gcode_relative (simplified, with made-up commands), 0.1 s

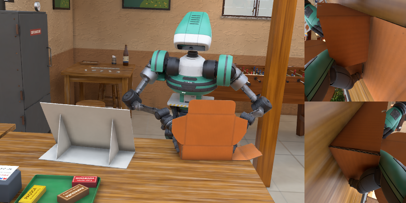R 571 50 805, 72 17 -67, -27 96 -4, 12, tips 13 31 124, 21 57 124, 4 59 125, -12 56 121, -27 58 109. L 525 284 801, 74 18 -65, -16 98 9, 0, tips 15 -42 122, 19 -55 124, 4 -52 123, -13 -52 122, -28 -54 109. Base. Camera 2090 283 1461, -93 -24 -26, -26 96 4

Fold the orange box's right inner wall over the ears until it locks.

T1 G91 G1 X-1.9 Y-0.9 Z5.6 A0.0 B0.0 C0.0 S16.5
T1 M100 (thumb) 0.5 -2.4 0.1
T1 M100 (index) 0.0 2.8 -0.4
T1 M100 (middle) 0.0 1.1 0.0
T1 M100 (ring) 0.0 2.1 0.0
T1 M100 (little) 0.0 2.1 0.0
